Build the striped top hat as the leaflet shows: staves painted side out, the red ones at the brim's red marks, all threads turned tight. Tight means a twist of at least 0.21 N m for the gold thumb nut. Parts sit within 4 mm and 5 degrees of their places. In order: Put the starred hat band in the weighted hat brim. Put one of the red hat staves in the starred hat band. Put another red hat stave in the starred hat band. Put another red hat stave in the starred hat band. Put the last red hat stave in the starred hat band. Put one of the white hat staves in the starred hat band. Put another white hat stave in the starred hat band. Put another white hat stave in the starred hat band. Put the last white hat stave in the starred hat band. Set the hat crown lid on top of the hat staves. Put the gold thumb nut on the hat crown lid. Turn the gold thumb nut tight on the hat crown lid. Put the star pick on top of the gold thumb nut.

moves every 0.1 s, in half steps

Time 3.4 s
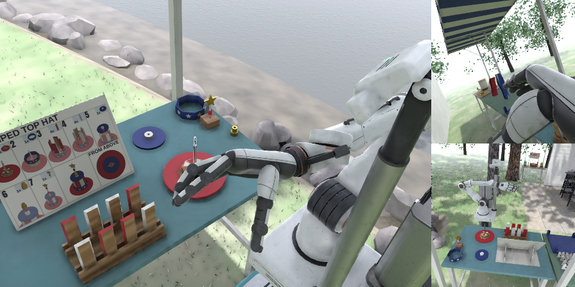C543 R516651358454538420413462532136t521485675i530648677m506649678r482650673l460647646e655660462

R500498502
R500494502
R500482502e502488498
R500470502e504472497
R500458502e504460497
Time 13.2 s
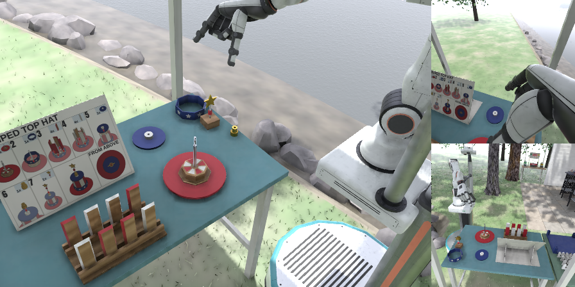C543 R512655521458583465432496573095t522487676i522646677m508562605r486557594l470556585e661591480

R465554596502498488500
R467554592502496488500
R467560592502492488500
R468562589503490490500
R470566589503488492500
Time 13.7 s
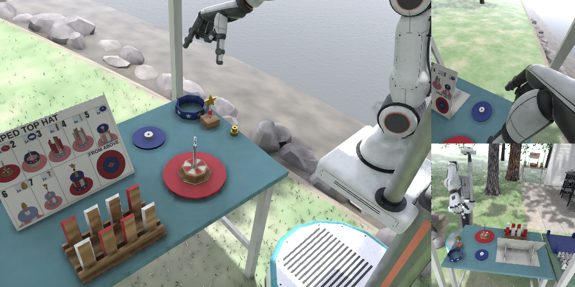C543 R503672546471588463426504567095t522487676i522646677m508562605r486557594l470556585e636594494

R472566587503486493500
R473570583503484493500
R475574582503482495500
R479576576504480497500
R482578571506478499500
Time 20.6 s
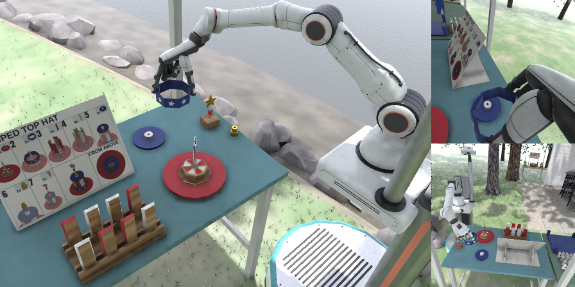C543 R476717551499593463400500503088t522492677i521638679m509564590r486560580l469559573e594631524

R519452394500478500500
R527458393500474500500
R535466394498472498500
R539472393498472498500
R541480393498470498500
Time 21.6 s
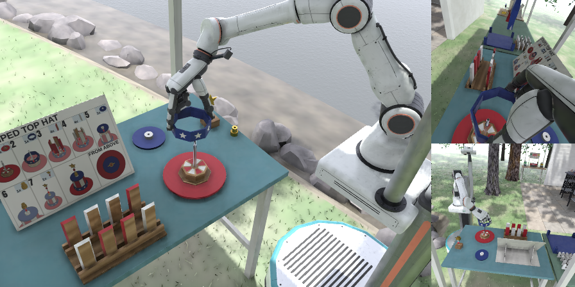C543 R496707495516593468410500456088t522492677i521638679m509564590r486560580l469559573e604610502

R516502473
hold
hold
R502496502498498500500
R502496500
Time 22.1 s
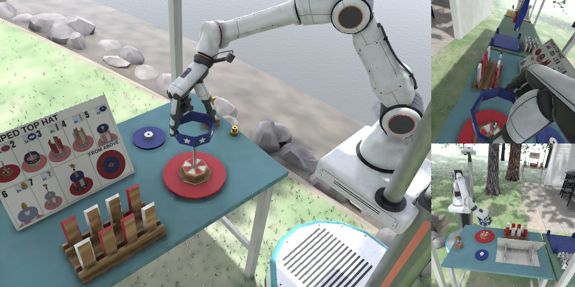C543 R498708492518593468413500451088t522492677i521638679m509564590r486560580l469559573e603610501

hold
R504498499
R506514501500502500500
R508532503498502502500
R510558503
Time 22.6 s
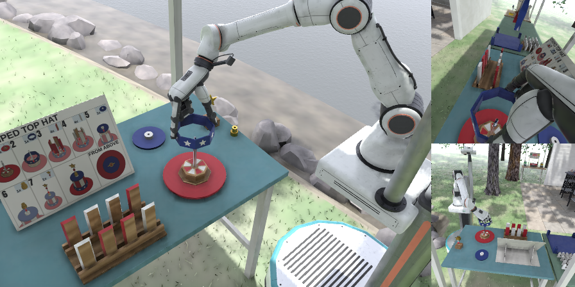C543 R498712492518593467412500452088t522492677i521638679m509564590r486560580l469559573e603611502

R510578503
R506592501
R504594499
R504592499
R504588499
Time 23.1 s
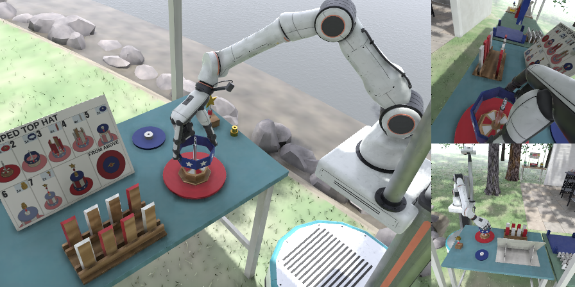C543 R499737492518593467413500452088t522492677i521638679m509564590r486560580l469559573e594620505

R502572502
R504558501
R502538500
R502522500
R502508500
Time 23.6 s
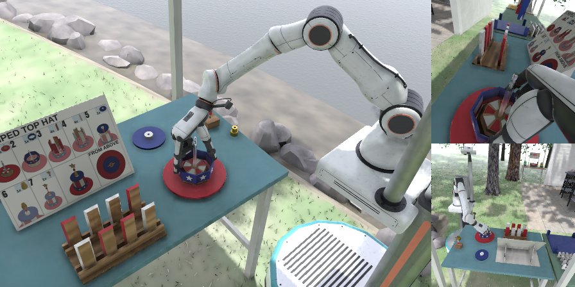C543 R499752492518593467412499452088t522492677i521638679m509564590r486560580l469559573e589627507

hold
hold
hold
R502498500
R500502500
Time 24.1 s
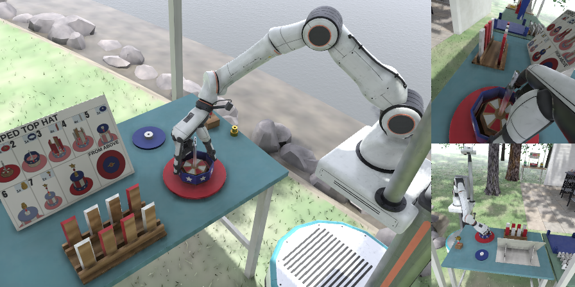C543 R499753492517593467412499452088t522492677i521638679m509564590r486560580l469559573e589627507

R500506500
R502508500
R504508499
R502506502
R502506502
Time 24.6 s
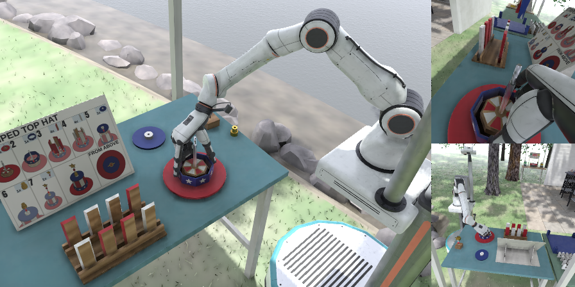C543 R499756492517593467412499452088t522492677i521638679m509564590r486560580l469559573e587629508

R502506500
R504504499
R502496500t499519503m500500499r500501499l501500499
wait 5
Rt499517503i501485503
R504496499t499507501i500493501
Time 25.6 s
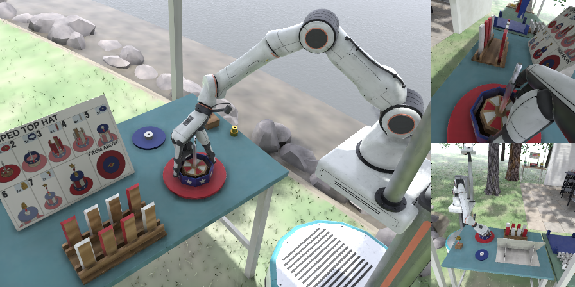C543 R499757492517593467412499452088t522492677i521639679m509564589r486561580l469559572e587629508

Rt500499500i500499500
Ri500501500
Rt501499500i500502500
Rt500499500i500501500
hold
hold
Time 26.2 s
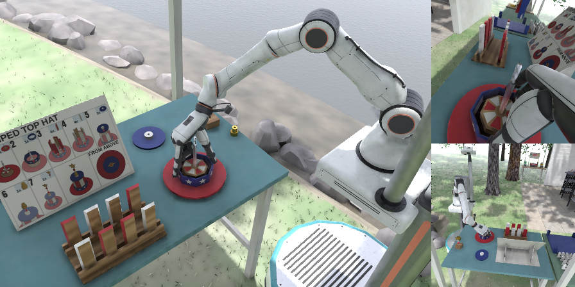C543 R499756492517593467412499452093t522488676i521642678m509564589r486561580l469559572e587629508

hold
hold
Rt501501500
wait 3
Rr501500500l499500500
hold
hold
Rr499500500l501500500
Rl501500500
hold
hold
Ri500499500
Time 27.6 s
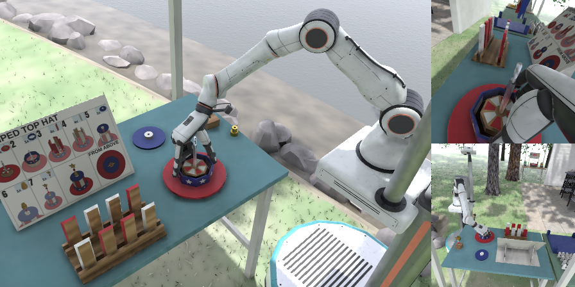C543 R499756492517593467412499452092t522489676i521642678m509564589r486561580l468559572e587629508

hold
Ri500499500
hold
hold
Ri500501500
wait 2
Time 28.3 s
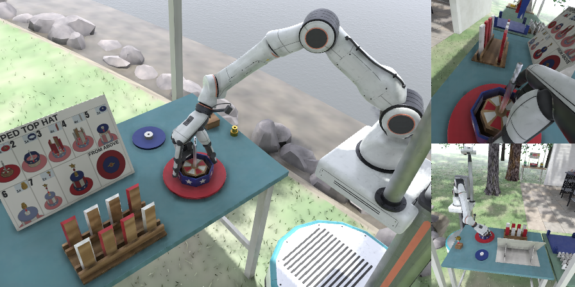C543 R499757492517593467412499452093t522489676i521642678m509564589r486561580l468559572e587629508

hold
hold
Ri500499500
hold
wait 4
R502480500
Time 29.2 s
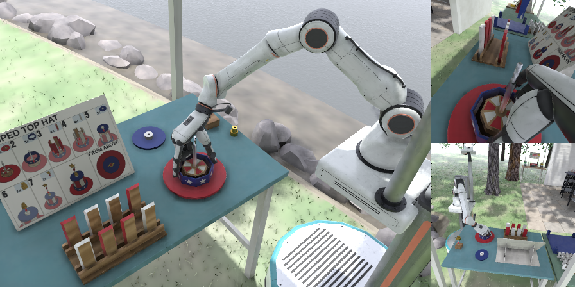C543 R499756492517593467412499452092t522489676i521641678m509564589r486561580l468559572e587629508

R502456500
R502440500t499499500i500502500m500498506r500499502l501498503
R502438500t499498500i500503499m500499508r500497509l502497505
R502440500i500503499m500499508r500499507l501498508
R502440500i500503499m500500509r500499504l500499504
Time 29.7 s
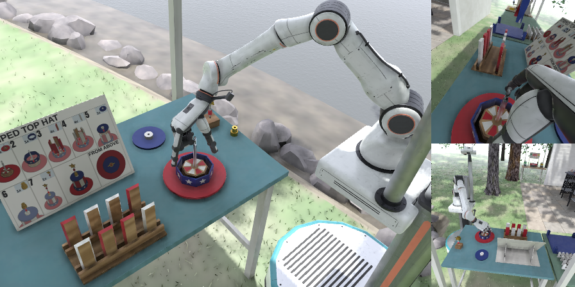C543 R499742492517593467412499452094t522488676i521644677m509563597r486559587l470556579e592622506

R502440500m500499508r500500503l500500502
R502440500l500500502
R502438500m500500503r499500503
R502440500r499500503l501500502
R502440500r500500503l501500502
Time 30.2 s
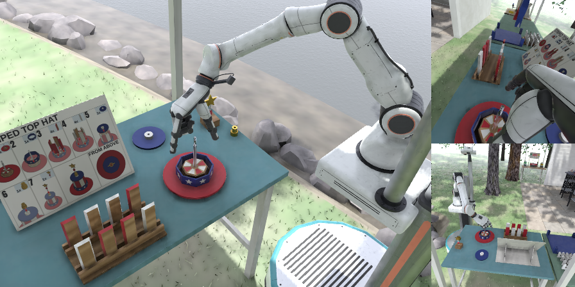C543 R499726492517593467412499452095t522487676i521646677m509562605r485558591l469556582e598615504

R502440500l501500502
R502458500r500499502l500500502
R502482500
Rr500499501l501499501
hold
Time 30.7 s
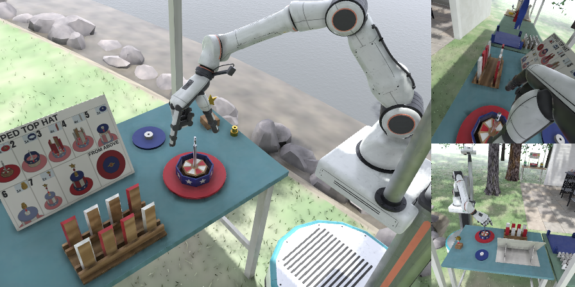C543 R499719492517593467412499452095t522487676i521646677m509562605r486557594l470555584e601613503

R504496499
hold
hold
R504496501
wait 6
R502472500
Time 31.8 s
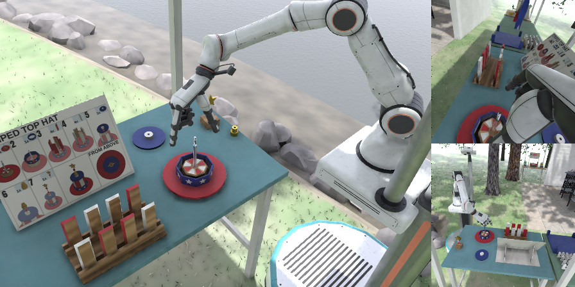C543 R499719492517593467412499452095t522487676i521646677m509562605r486557594l470555584e601613503

R502448500
R502436500
R504444499
R502464500
hold
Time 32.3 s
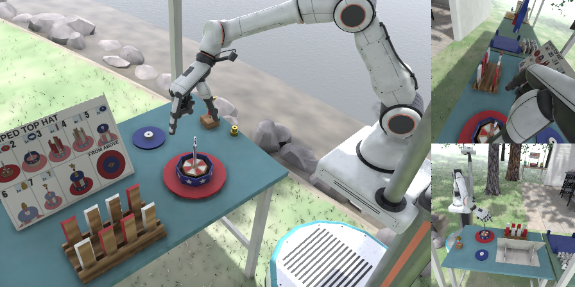C543 R499706492517593467412499452095t522487676i521646677m509562605r486557594l470555584e605609501

hold
hold
hold
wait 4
B499505500
B497514500
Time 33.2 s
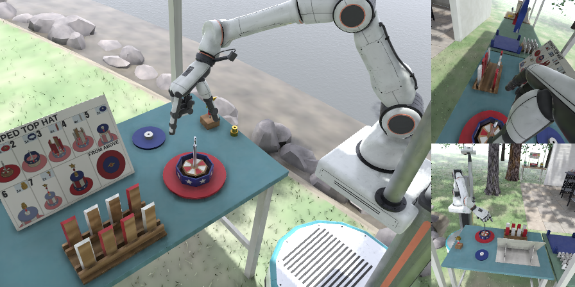C543 R499707492517593467412499452095t522487676i521646677m509562605r486557594l470555584e604609501

R501496496 B496524500
B494532500
B492540500
R502496500 B491548500
B490554500
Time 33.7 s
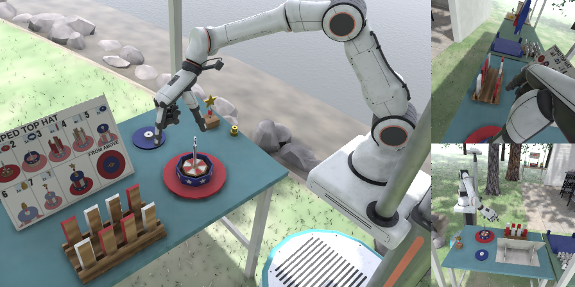C543 R487706476517593467412499452095t522487676i521646677m509562605r486557594l470555584e592609485

B489559499
B488563499
B488566500
B488566500
B488566500
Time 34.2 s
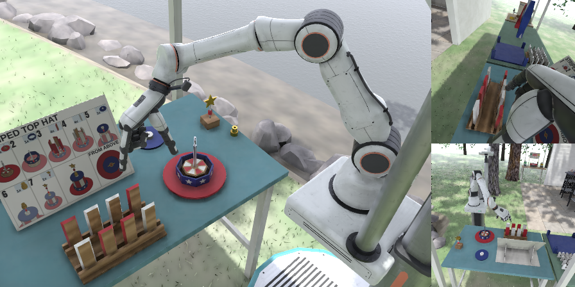C543 R465706448517593467412499452095t522487676i521646677m509562605r486557594l470555584e571609457

B488563500
B489560500
B490556500
B491549500
B492543500
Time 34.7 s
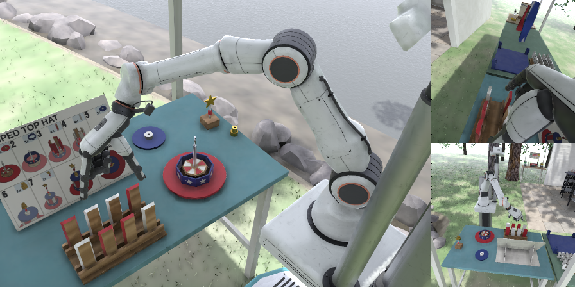C543 R445707423517593467412499452095t522487676i521646677m509562605r486557594l470555584e550609432

B493534500
B495526500
B497517500
hold
hold
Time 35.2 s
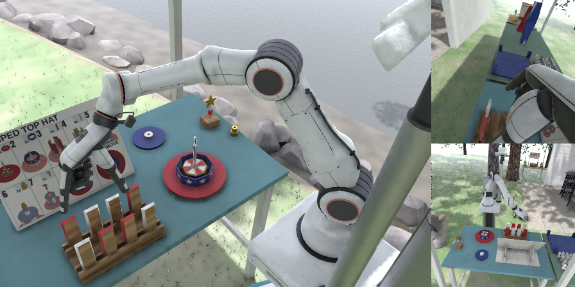C543 R437707413517593467412499452095t522487676i521646677m509562605r486557594l470555584e543609422

hold
hold
hold
R502496500
hold
hold
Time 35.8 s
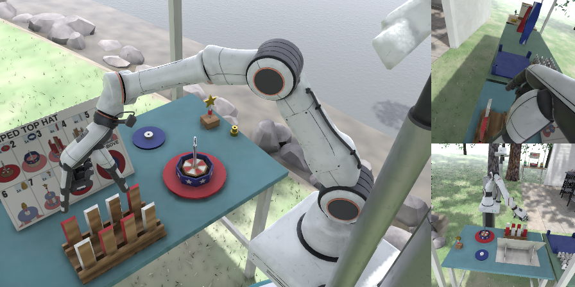C543 R437706413517593467412499452095t522487676i521646677m509562605r486557594l470555584e543609422

hold
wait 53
R498494500507506493500t500506500i500492501
R494492499516512484500t500512500i500486501
R487490496523520478500t500513500i500486500
R485492496527526478500t500512500i500488500
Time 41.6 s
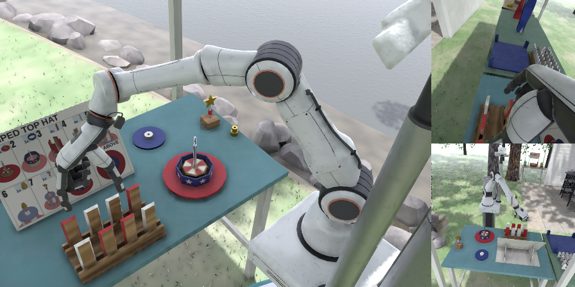C543 R436706414525593474409513461077t522498676i521632678m509562605r486557594l470555584e542609419

R484490498529532480500t500513500i500488500
R484490500530536484500t500514500i500486500
R484490500529538488500t500513500i500488500
R484490500527540488500t500511500i500488500
R486492500523542491500t500510500i500488500
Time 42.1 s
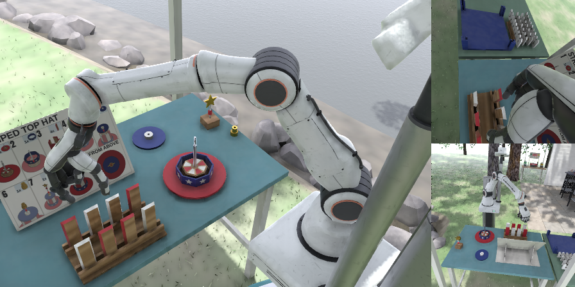C543 R431705414534593487406534500049t522517677i521613678m509562605r486557594l470555584e540609412

R490496499521544493500t500510500i500488500
R492496501520546495500t500509500i500489500
R492498501518548495500t500509500i500495500
R494500503514552498500t500503500i500499500
R494500503512552498500t500503499i500495499m500500499r500500499
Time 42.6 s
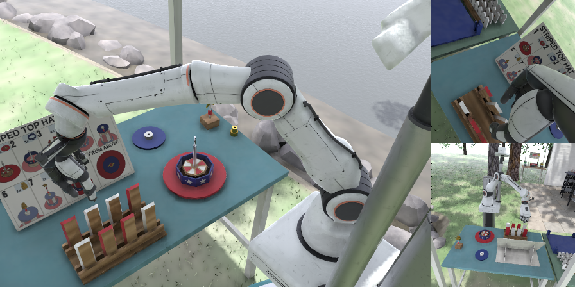C543 R428705415533593485419536547029t522531677i522600678m509562605r486557594l470555584e538611407

R496498503510554501500t500501500i500498500m499500501r499500500
R498500502508556501500t500504500r499500500
R500500502504556501500r500500501
R502502502502556502500t500504499i500495499m500500499r500500499
R504504501500556502500t500510498i501487497m500500496r500500496l500501497
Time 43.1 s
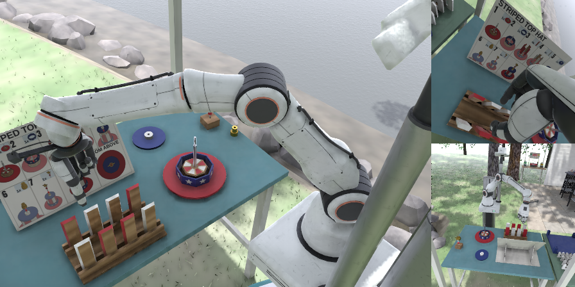C543 R426706415521594475455532583024t522534676i522598678m508562605r486557594l470555584e534614405

R504502501498556502500t500501500i500498500m501500500r500500499l500501500
R505502503498558502500t500505500i500496500m500500499r500500498l500501499
R505504503496556503500t500495502i499508502m500500503r500500503l500500502
R504506501494558501500r500500502
R504504501492558501500
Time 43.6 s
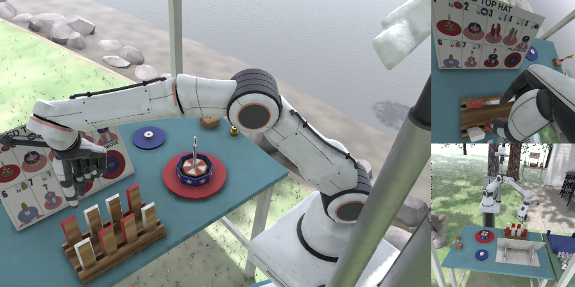C543 R425708415501594465505535594021t522536677i522597678m509561605r486557593l469556584e530617405

R506504501492556501500
R506502501490556499500
R506504499488556500500
R504506499486556498500
R504504499486556498500
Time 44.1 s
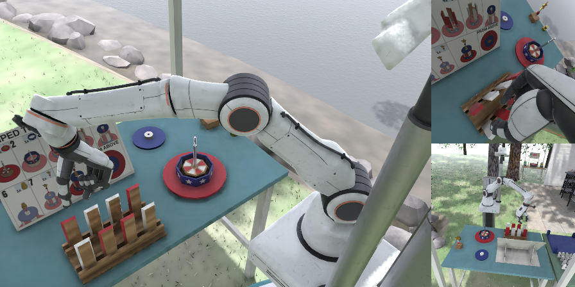C543 R425710415480590462553543573024t522535677i522598678m509562606r486557594l469556584e527621407

R502504500485556496500
R502504500483554494500
R502504500481554495500
R502506500479554495500
R500506500479554493500
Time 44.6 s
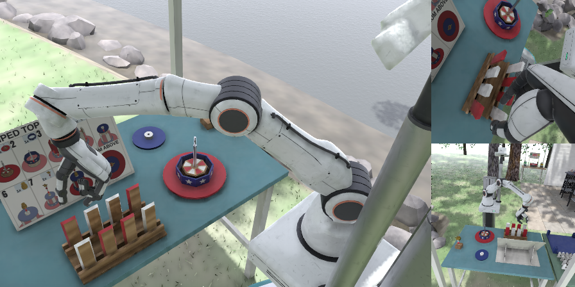C543 R423712415463586464584548528024t522535677i522598678m509562606r486557594l469556584e523626412

R498506498477552491500
R498506498476550489500
R498508500474550488500
R494508501472550488500
R492512501470550488500
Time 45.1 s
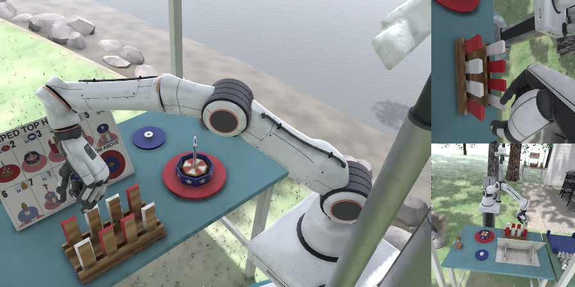C543 R421715415456583466589537473024t522535677i522598678m509562606r486557594l469556584e520633420

R492514501470548486500
R490514501468546486500
R488518500468546486500
R490518501470542486500
R492518501472536488500
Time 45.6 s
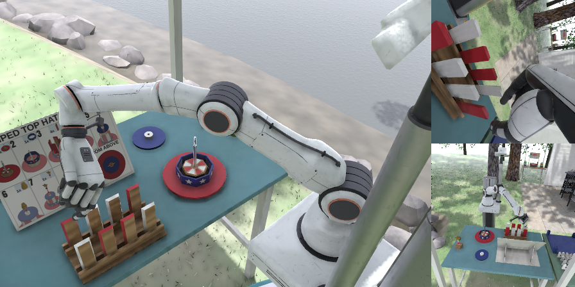C543 R418720414453581464571509430024t522535677i522598678m509562606r486557594l469556584e518640428

R496524503481522495500
R500526502490510499500
R504518501
hold
R502494500
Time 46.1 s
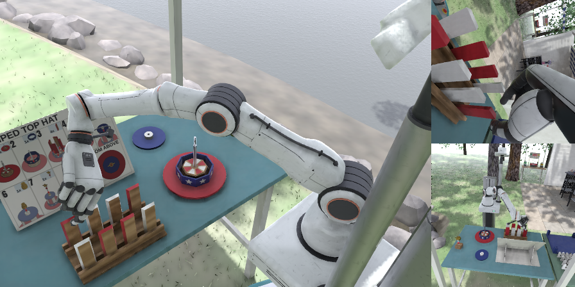C543 R417725415452579461562499422024t522535677i522598678m509562606r486557594l469556584e518643431

hold
R502498498t500505500i500497500
R499504492500498502500t500506500i500494500
R496510488500496502500
R497522492t500506499i500494499m500500499r500500499
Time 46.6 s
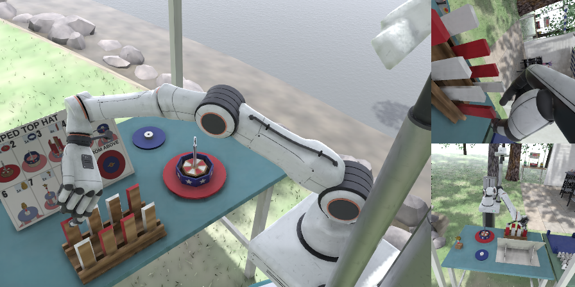C543 R416727413452578461564500423016t522540677i522594678m509561605r486557594l469556584e517644430

R500532498t499501500i499498500m500501500r500500501
R504528499r500500501
R504514499m500500501r500500501
R504504499t500499500
hold
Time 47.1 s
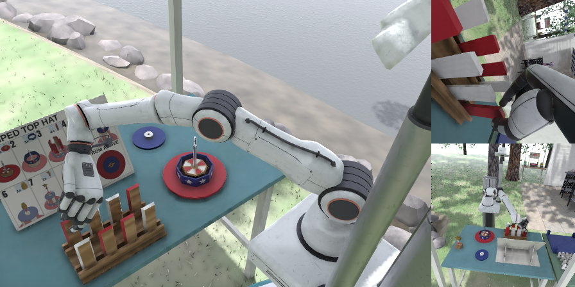C543 R416733413452578461564500423014t521541677i521592678m509562606r486557594l469556584e515647430

hold
Rt500504500i500496500
Rt500506500i501493500
Rt500506500
Rt500506500i501493500
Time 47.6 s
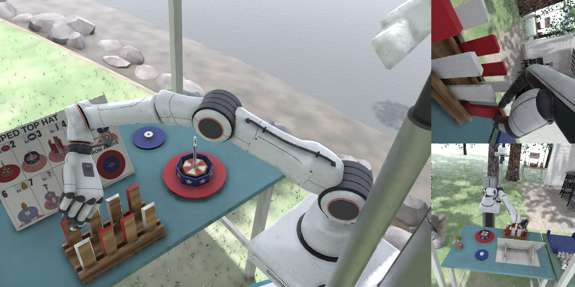C543 R416733413452578461564500423006t521547677i522585679m509562606r486557594l469556584e515647430

Rt500505500i501493500
Rt500505500i501493500
Rt500505500i501493500
Rt500504498i500495498m500500499r500500499
Rt501511496i502489495m500500496r500500496l501500497
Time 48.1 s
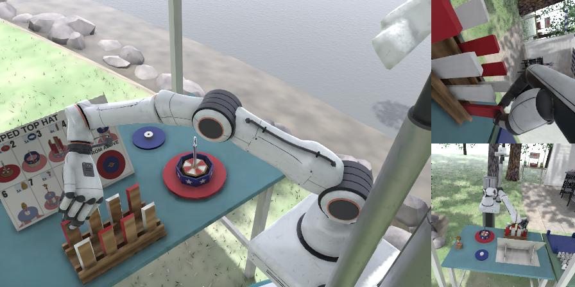C543 R416733413452578461564500423000t521550677i523579679m509562605r486557594l469556584e516647430

Rt502518493i503483492m500499495l501501496
Rt502520493i503482493m500500495r500500496
Rm500500495r500500496l501501496
Rt502518494m500500495r500500496
Ri503481493m500500496r500501496l501501497
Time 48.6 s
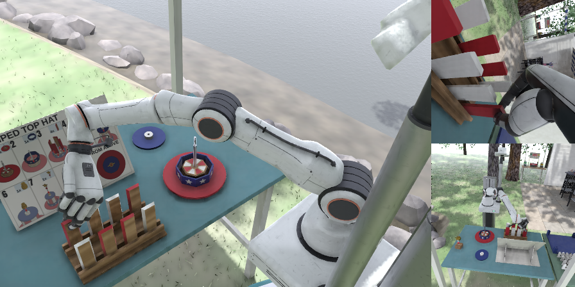C543 R416733413452578461564500423000t521552676i523579678m509562597r486557587l470557578e515647430

Rm500500496r500501496l500501497
R502492502m500500496r500501496l500501497
R502474502
R504454499m500500496r500501496l500501497
R508444499498496502500
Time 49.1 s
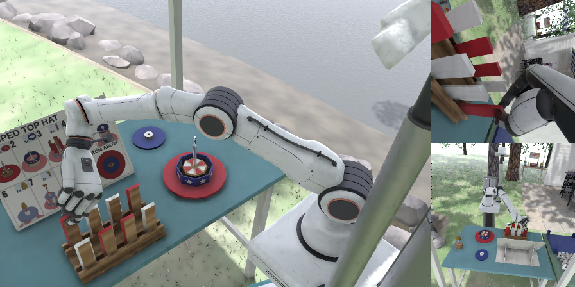C543 R416727413452578460564500423000t521552676i523579678m509562592r486558582l469559574e516645430

R516442498496490503500m500501497r499502498l500501498
R536440499492482501500
R559434500488474502500m500502498r499502499
R577438515492470497500
R587446532497470494500
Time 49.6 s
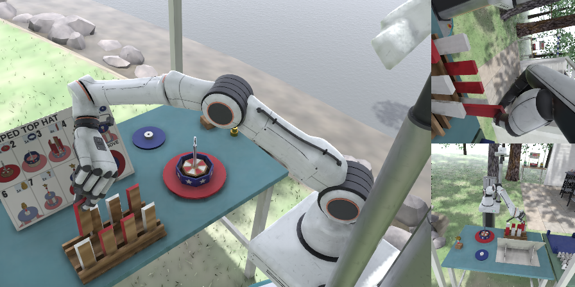C543 R430711415460574446578497438000t521552676i523579678m509564589r485560580l469560573e521637431

R589458546501472494500
R591468554507474493500
R592474562509472495500
R592480562510472497500
R592488562510470497500
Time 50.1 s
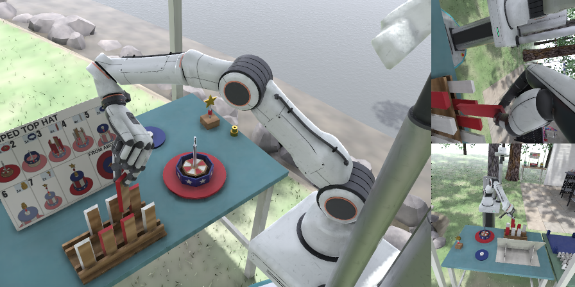C543 R455704431473578444591501458000t521552676i523579678m509564589r485560580l469560573e530626434

R589492560510466499500
R585496559512460500500
R583500557514454502500
R572502550514450502500
R563502547512446502500
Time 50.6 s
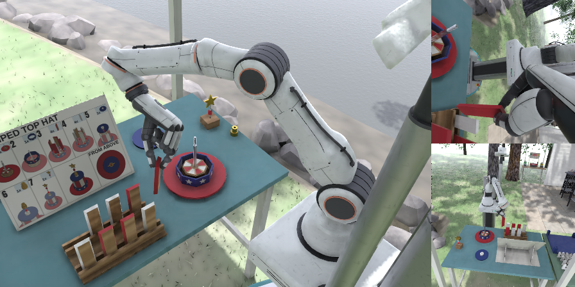C543 R477705446491583445600509497000t521552676i523579678m509564589r485560580l469560573e538617433

R557502542512442500500
R550504539512440498500
R543504534510440497500
R539502533510442497500
R535502531509440495500
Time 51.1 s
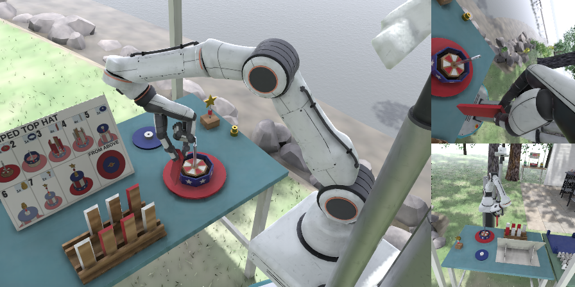C543 R490707457518587454586508550000t521552676i523579678m509564589r485560580l469560573e542612427

R531502530509440491500
R528504528507440489500
R526504529507440489500
R524506527507442489500
R522506527507440489500
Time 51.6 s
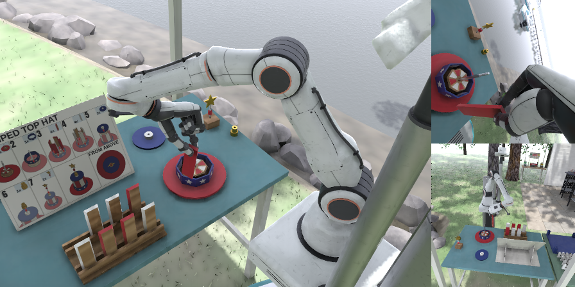C543 R499709466547585477547499588000t521552676i523579678m509564589r485560580l469560573e545607421

R522506527505440489500
R520506525505442489500
R518508526505442489500
R518510526505440491500
R518512524503442493500
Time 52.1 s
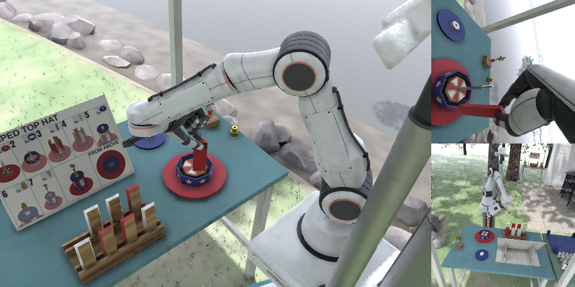C543 R504712476560580509493494600000t521552676i523579678m509564589r485560580l469560573e554601415

R515514520503442495500
R513518518502444498500
R510522515498450500500
R506526511498466500500
R501526506498484502500
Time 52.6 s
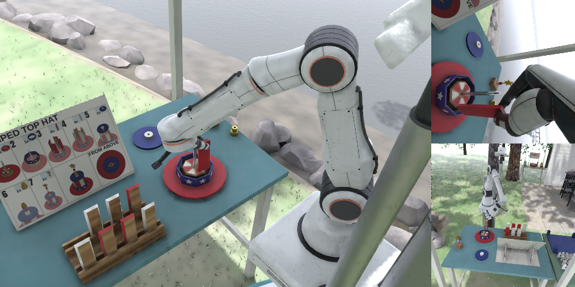C543 R506718481553578532453495588000t521552676i523579678m509564589r485560580l469560573e565596412

R501518504
R502504502500498502500
R502496500
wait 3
R502498502
hold
